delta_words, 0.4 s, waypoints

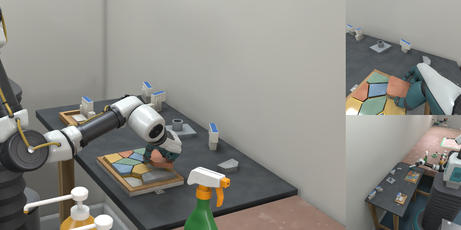R -14 709 1500, -27 87 41, 83 -1 56, 29, tips 15 15 125, 15 74 125, 7 45 64, -10 42 58, -21 41 52. Camera 764, 2 36 93, 100 -4 0

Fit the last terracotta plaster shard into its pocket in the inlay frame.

R right 1 down 1 tipaway 0 close 15t500508499i501493499m500500500r500499501l500500500
